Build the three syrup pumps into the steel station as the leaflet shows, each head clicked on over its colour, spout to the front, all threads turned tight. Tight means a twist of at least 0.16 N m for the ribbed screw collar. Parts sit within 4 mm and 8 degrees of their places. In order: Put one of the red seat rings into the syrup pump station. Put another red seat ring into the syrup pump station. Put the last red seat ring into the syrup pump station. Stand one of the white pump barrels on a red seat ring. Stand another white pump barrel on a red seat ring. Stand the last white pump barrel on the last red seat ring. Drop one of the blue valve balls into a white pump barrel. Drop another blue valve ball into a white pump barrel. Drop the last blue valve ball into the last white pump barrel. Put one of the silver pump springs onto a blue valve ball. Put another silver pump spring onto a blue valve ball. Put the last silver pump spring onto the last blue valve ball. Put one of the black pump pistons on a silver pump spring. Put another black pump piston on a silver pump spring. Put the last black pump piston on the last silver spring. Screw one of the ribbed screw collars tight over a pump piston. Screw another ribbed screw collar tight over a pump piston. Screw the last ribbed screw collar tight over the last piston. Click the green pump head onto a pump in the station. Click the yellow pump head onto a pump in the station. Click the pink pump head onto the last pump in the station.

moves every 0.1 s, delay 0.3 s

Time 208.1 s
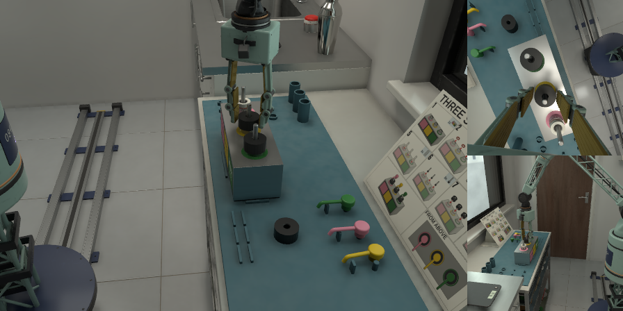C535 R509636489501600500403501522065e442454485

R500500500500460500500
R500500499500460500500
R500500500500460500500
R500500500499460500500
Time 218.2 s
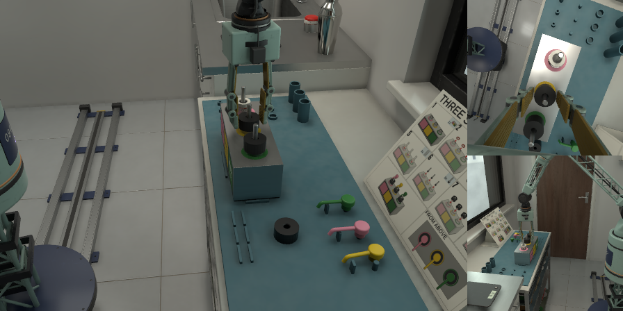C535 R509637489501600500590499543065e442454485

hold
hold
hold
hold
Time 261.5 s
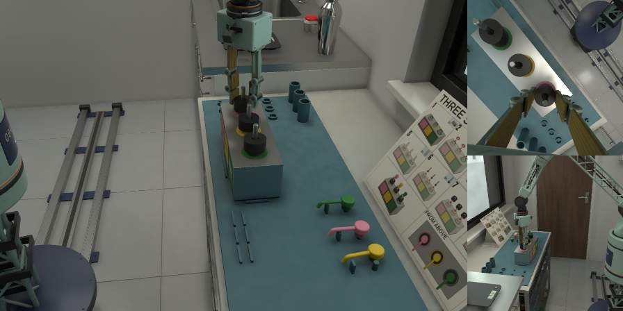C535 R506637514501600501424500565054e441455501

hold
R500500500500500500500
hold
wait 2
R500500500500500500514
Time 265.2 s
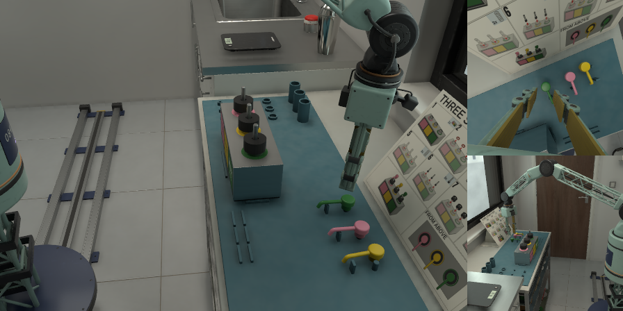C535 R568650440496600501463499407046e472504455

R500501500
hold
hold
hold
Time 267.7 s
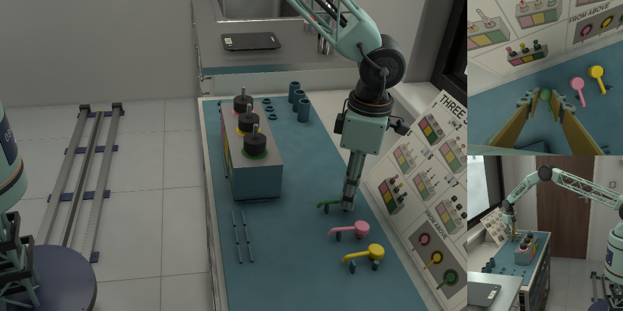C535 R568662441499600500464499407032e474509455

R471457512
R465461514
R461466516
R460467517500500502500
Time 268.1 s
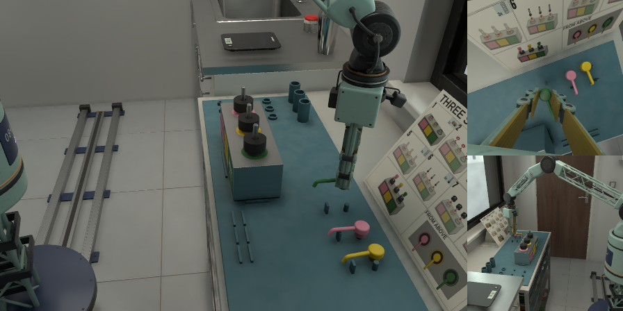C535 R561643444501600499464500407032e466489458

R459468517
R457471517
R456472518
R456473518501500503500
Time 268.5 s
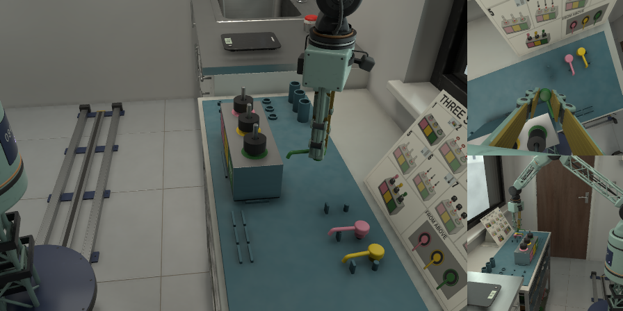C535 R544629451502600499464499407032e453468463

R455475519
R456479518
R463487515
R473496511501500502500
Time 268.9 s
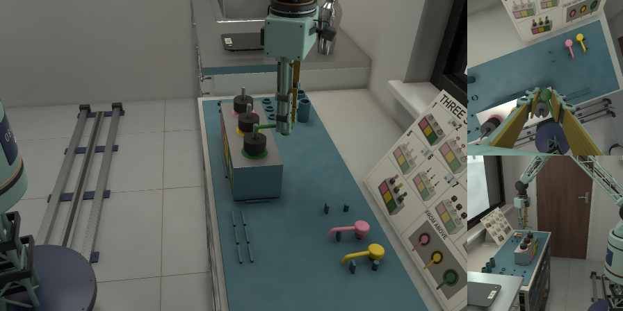C535 R524617459502600499464500407032e438450467

R485503506
R496506502
hold
hold
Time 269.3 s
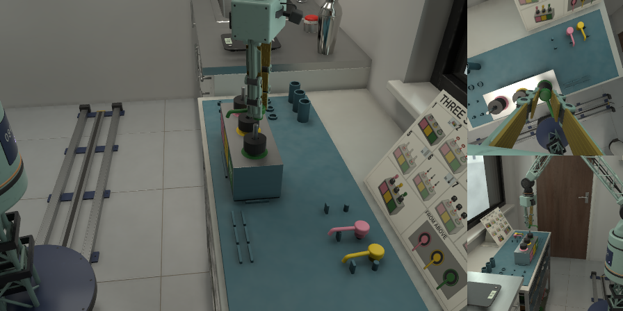C535 R512614464502600499464500407032e431443470

R499500500
hold
hold
hold
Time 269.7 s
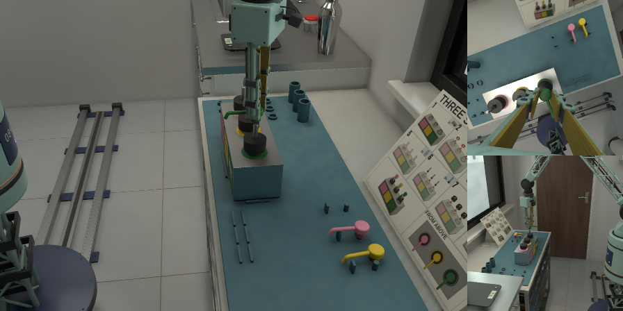C535 R512615464500600500464500407032e432444470

R500506500
R500511500499501499500
R501512499
R500509500
R500507500
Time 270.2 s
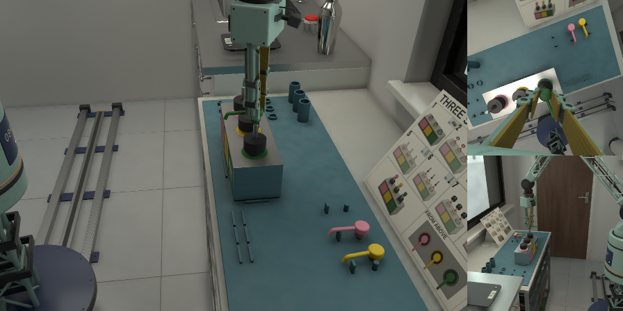C535 R512617464500600500463500407032e433445470

R500507500
R500509500
R500510500
hold
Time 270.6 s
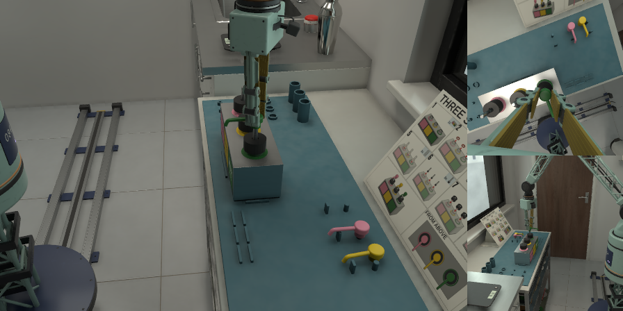C535 R512620464501600499463499407032e434446470

hold
R500502500
R500499500
R500498500
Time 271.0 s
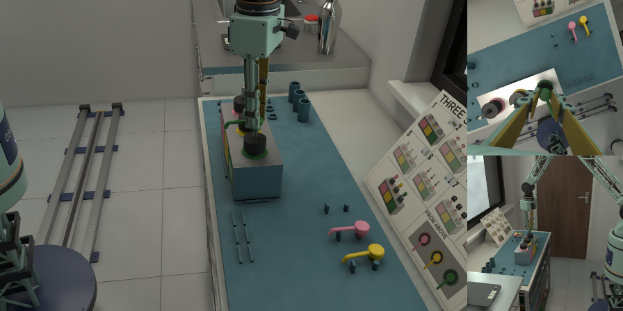C535 R512622464502600499463499407032e435447470

hold
hold
hold
hold
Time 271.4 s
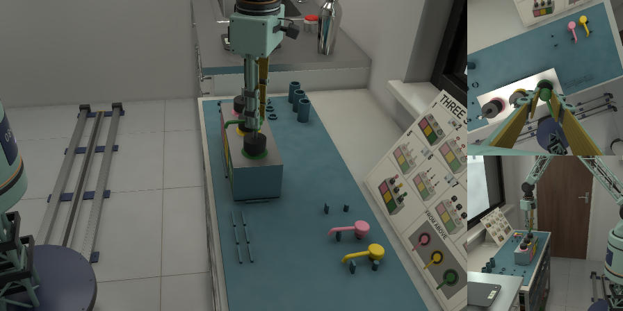C535 R512621464501600499463499407032e435447470

R500499500500500500514
hold
hold
hold
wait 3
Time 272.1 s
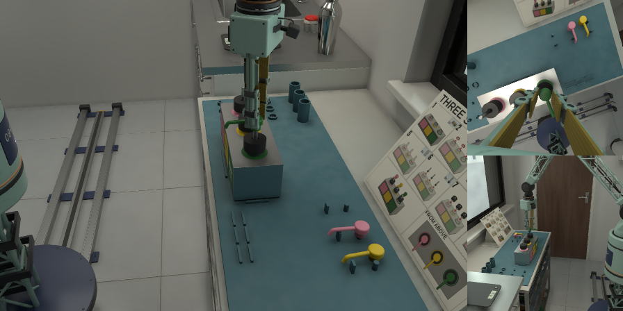C535 R512621464501600499463499407046e435447470

hold
R502486498500498500500
R506474494500496500500
R518478482500492500500
R531495470500488500500
R539509464500486501500
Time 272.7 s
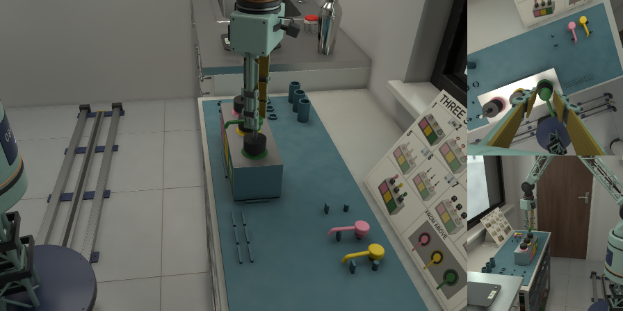C535 R513617463502600499465499406046e432444470

R538513464500484500500
R538517465500483499500
R537519464500483499500
R536520465499483499500
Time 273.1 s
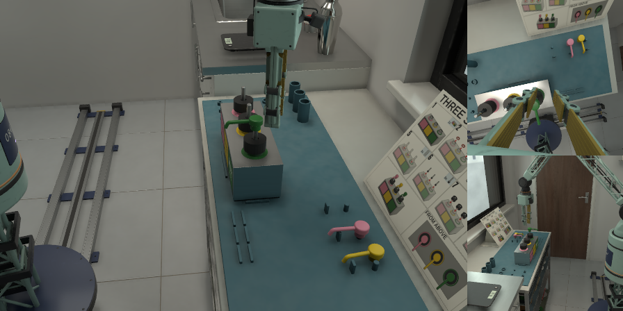C535 R526615451501600500482500402046e440453461

R537523465499482498500
R537524466499482498500
R536525466499482498500
R535526467499482497500
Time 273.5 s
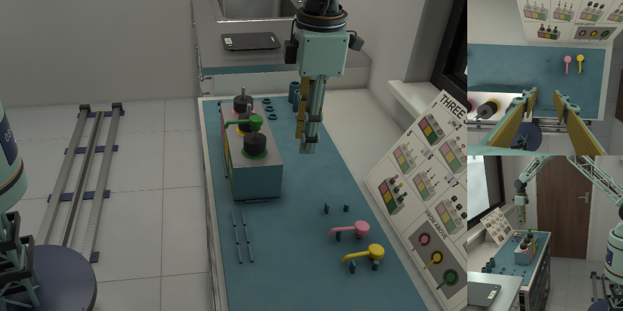C535 R542623436499600501509501400046e452469452

R535527467499482497500
R534528467499483498500
R534530468499484498500
R533533469499484497500
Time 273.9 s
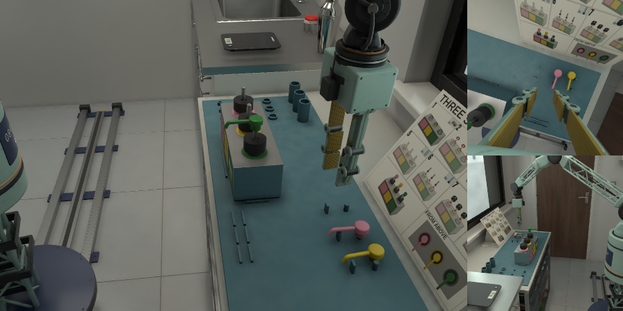C535 R557633421499600501536501407046e462488443

R529534472499486497500
R521531480499490497500
R512525490498494497500
R506516496498497497500
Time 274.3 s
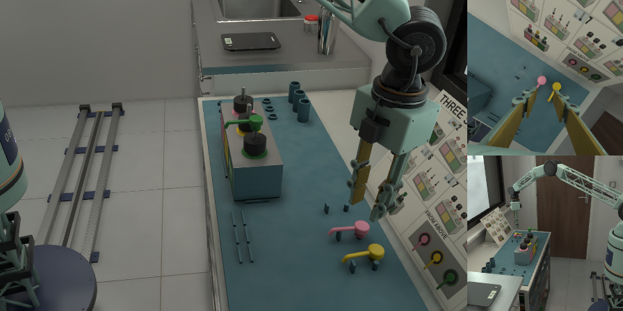C535 R571645408498600501557502418046e471513435

R503510499
R500504500
R500501500
hold
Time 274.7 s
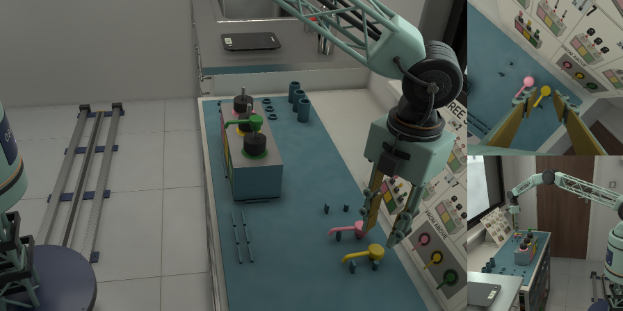C535 R576654403500600501564501423046e473521434

hold
hold
R500511501
R500521501
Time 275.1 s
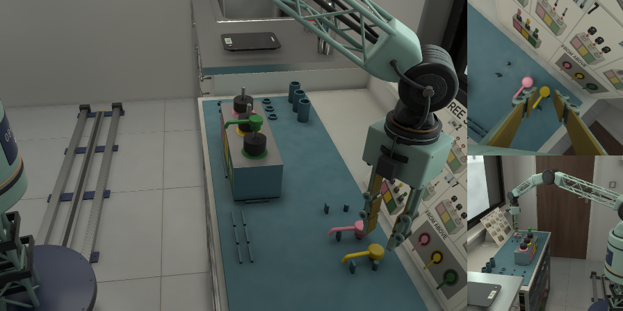C535 R576655403501600500564499423046e473520434

R501525500
R501520500
R500514500
R500509500
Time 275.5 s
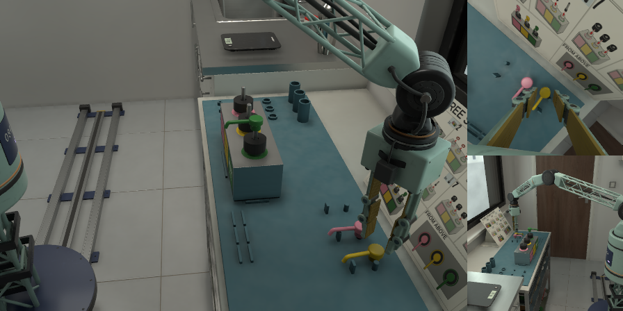C535 R576660404501600500564500423046e474524433

R500504500
hold
hold
R500500500500500500460
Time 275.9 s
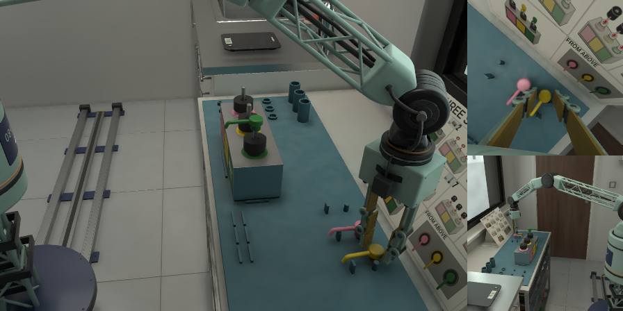C535 R576666404501600500564499423046e475527433

R500500500500500500460
R500500500500500500460
R500500500500500500460
R500500500500500500466
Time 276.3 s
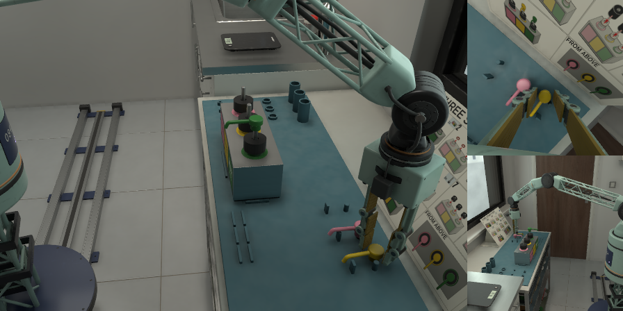C535 R576666404501600500564499423046e475527433

hold
hold
hold
R499484501
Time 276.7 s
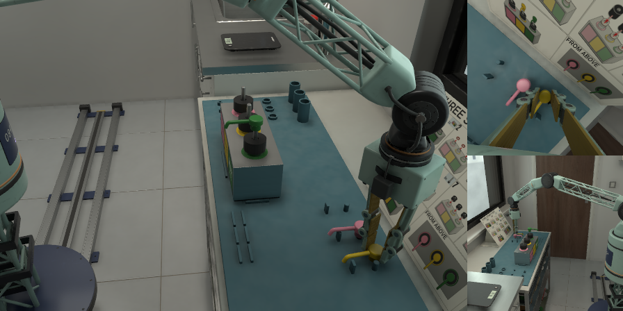C535 R576666404501600500564499423032e475527433

R498468503
R493453508
R489452514
R483453522500501502500
R479456528
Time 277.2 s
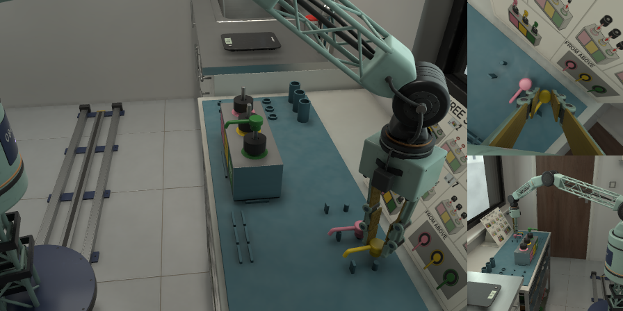C535 R575657404502600500564498423032e472516435

R476462532501501502500
R473465534501501503500
R471469537501501503500
R470473539501501503500
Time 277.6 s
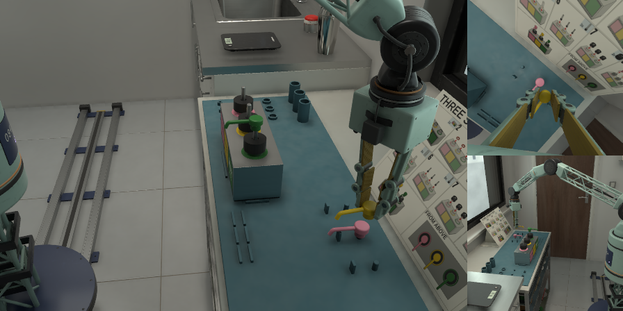C535 R568638414503600499563497422032e464493442

R470476539501501503500
R469478540501501503500
R469480541501501503500
R468482542501501503500
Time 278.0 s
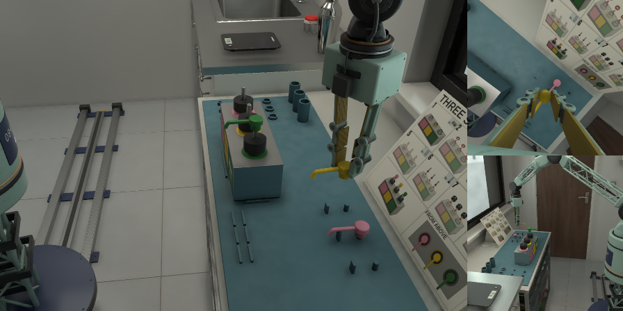C535 R555625430503600499561497421032e455473452

R467484542
R466486542501501503500
R467488543
R467490543502501502500
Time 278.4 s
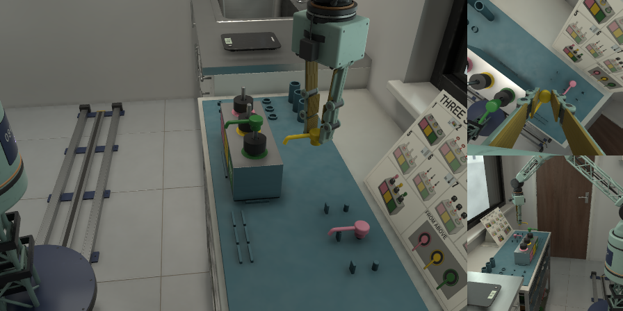C535 R542616448502600499560497420032e445458463

R467492544502501502500
R466494543501501502500
R467498543
R468502543501501503500
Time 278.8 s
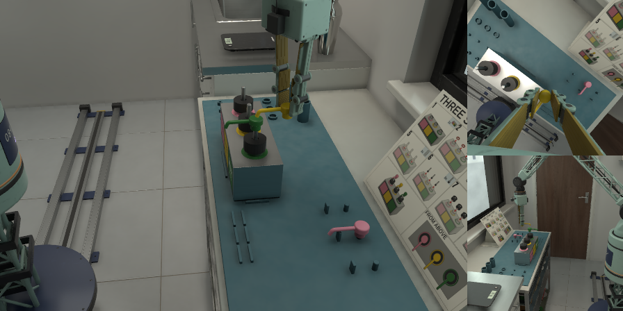C535 R527611467502600499559498419032e435447474

R474509534
R482514523
R491514511
R497509504
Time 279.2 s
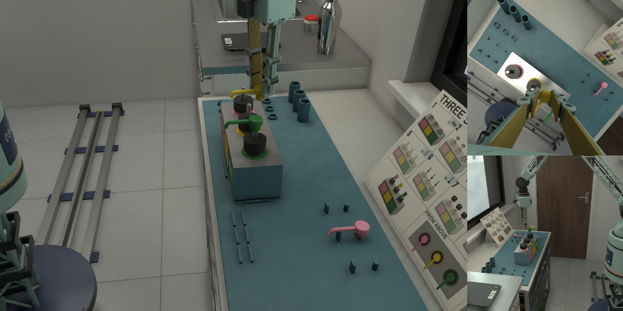C535 R513611485502600498557498418032e429442483

R501504500
hold
hold
hold
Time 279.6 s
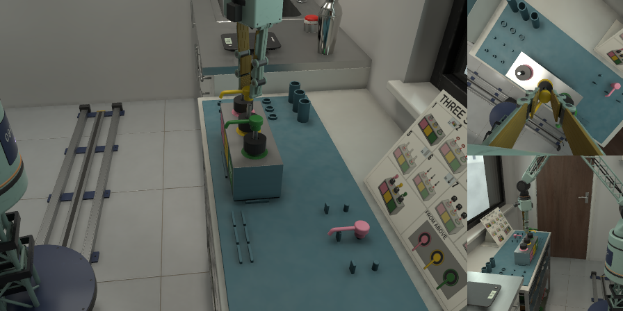C535 R510615489500600500557500418032e431443485

hold
R500506500500501499500
R500511501
R500512501501501499500
R500509500
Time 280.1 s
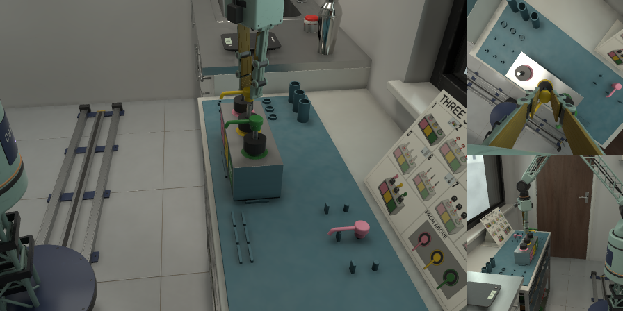C535 R510616489500600500557500418032e432444485

R500508499
R500508500
R499509500
R499510500
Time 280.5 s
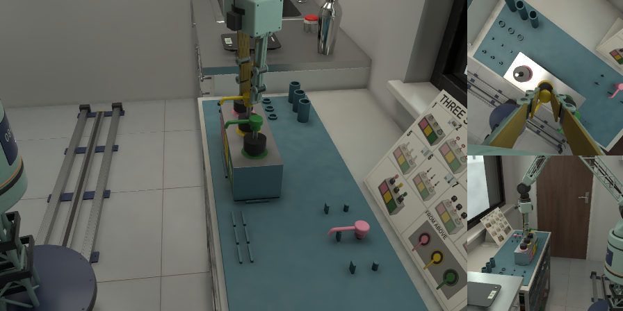C535 R510620489501600501556500417032e433445484

hold
hold
R499502500
R499499500
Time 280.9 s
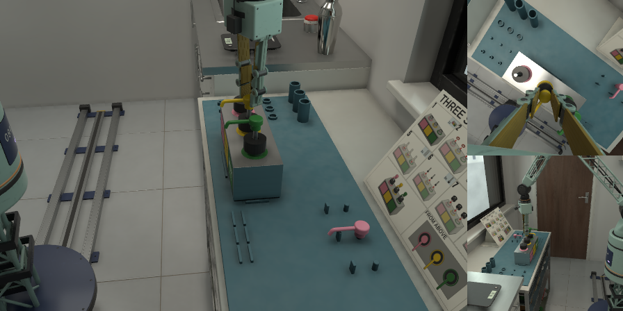C535 R510622489501600501556500417032e434446484

hold
R500499500
hold
hold
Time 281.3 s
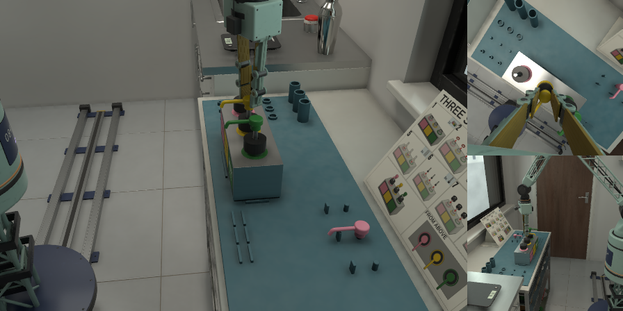C535 R510622489501600501556500417032e434446484

R500499500500500500514
hold
hold
hold
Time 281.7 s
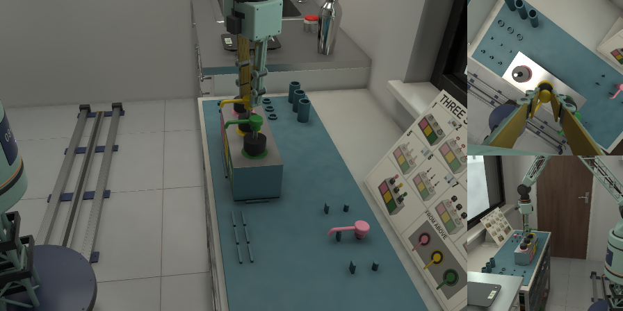C535 R510621489501600501556500417032e434446484

hold
hold
hold
hold
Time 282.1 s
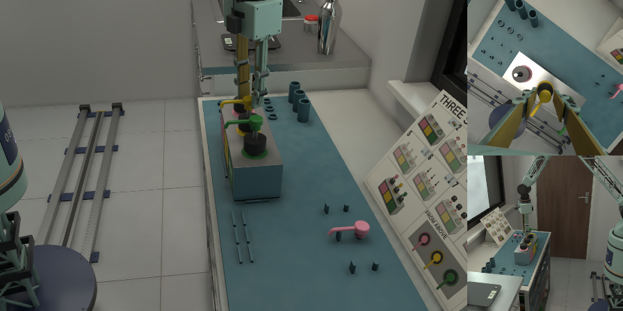C535 R510621489501600501556500417046e434446484

R502486497
R506474492500501500500
R517477479500502500500
R531493466500503501500
R537506458500503501500
R536511457500504500500
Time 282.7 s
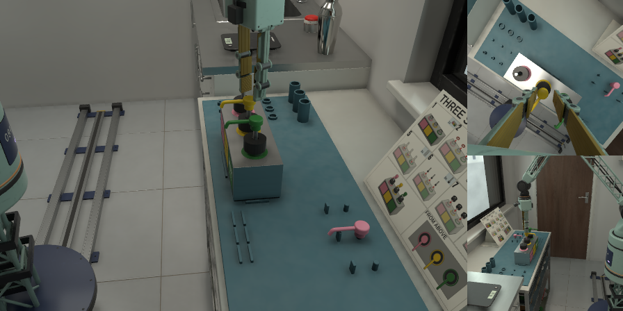C535 R513613485502600500555499417046e431443482

R536514459499504499500
R536517459499504499500
R535519459499504499500
R535520459499505498500
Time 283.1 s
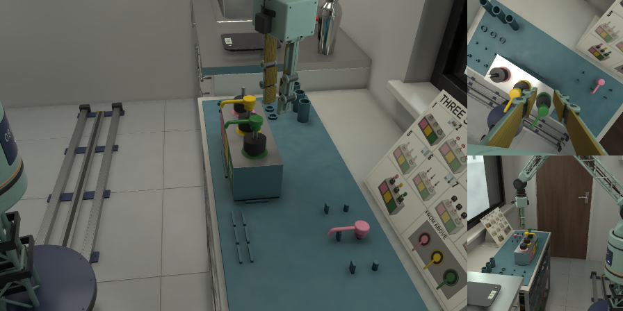C535 R529617467499600501551501414046e441453471

R535521460498505498500
R533522460498504498500
R534524461499504498500
R534525460499505498500
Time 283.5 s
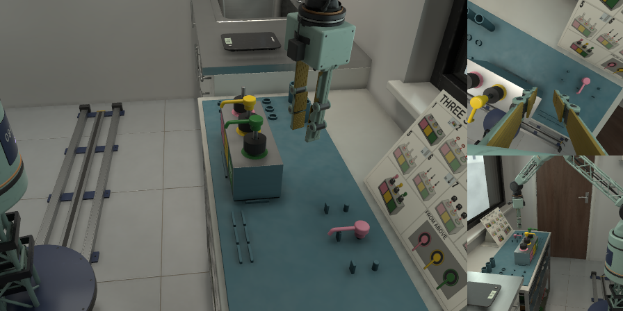C535 R544625450498600501545502411046e453468461

R533526461498504498500
R533527462498504498500
R532530464499504498500
R529532466499503497500
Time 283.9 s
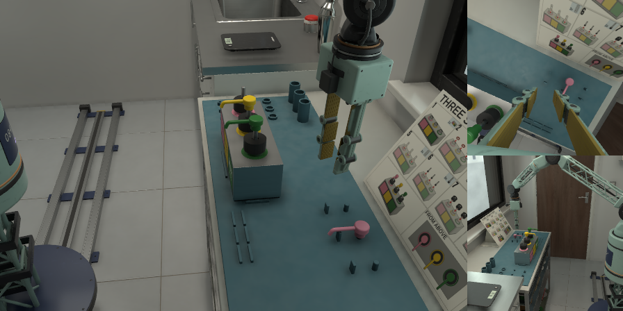C535 R558635433497600501539502408046e463486451

R521530475498502497500
R513525486498502497500
R507518494
R502511498
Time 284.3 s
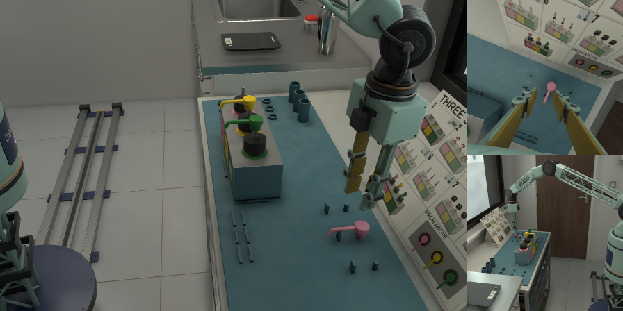C535 R569647419497600501535502406046e471506443

hold
hold
hold
hold
